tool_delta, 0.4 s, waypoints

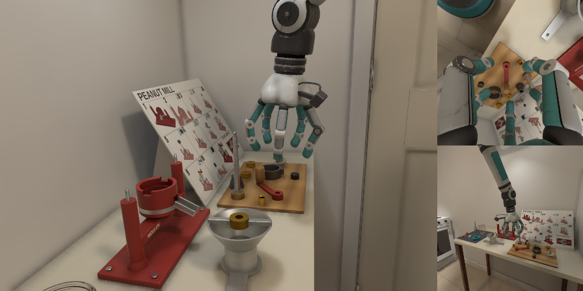R 118 179 628, -11 99 8, -83 -13 54, 87, tips 0 -57 147, 46 -15 147, 28 39 147, -28 39 147, -46 -15 147. Base. Camera 320, -2 27 96, 100 6 0

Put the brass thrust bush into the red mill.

R535503530496493551474t500516500i487504500m493490500r507490500l513504500 B499501500
